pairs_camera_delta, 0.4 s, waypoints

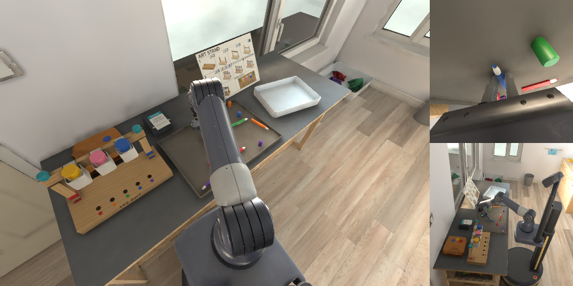R -36 -13 960, 25 91 35, 90 -34 26, 19. Base. Camera 784, 0 -60 -80

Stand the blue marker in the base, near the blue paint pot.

position x=+0 y=-3 z=-4 grip=-11 | base forward=+0 left=+0 turn_left=+0.0
